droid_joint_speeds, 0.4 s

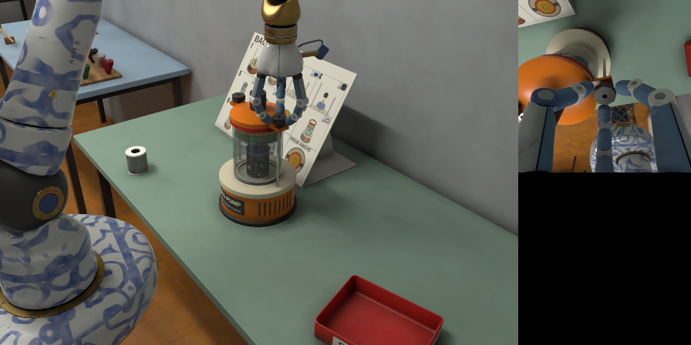R joints -28 24 -21 87 8 71 130, 530 101 256, 1 0 -100, -56 -83 0, 31, tips 0 -23 147, 21 12 147, -21 12 147. Torso joints 464. Base. Camera 85 -644 665, 40 75 -53, 88 -47 0

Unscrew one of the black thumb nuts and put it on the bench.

[-0.07, 0.01, -0.10, 0.00, 0.04, 0.00, 0.55, 0.92, 0.000, 0.002, 0.000, -0.001, -0.003, -0.002, 0.003, -0.001, -0.002, 0.000, 0.000, 0.000, 0.000]
